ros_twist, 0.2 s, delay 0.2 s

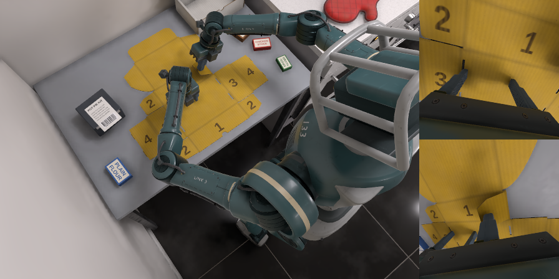R 584 -24 50, 3 28 -96, -10 -95 -28, 0. L 518 117 15, 1 0 -100, -9 -100 0, 92. Base. Camera 62 410 1121, 25 -23 -94, -67 -74 1

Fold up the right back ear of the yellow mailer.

right_twist: {linear: {x: 0.002, y: -0.009, z: 0.075}, angular: {x: 0.13, y: -0.01, z: -0.01}}
right_gripper: {position: 0.000}
left_twist: {linear: {x: 0.000, y: 0.000, z: 0.000}, angular: {x: 0.00, y: 0.00, z: 0.00}}
left_gripper: {position: 0.092}
cmd_vel: {linear: {x: 0.000, y: 0.000}, angular: {z: 0.00}}
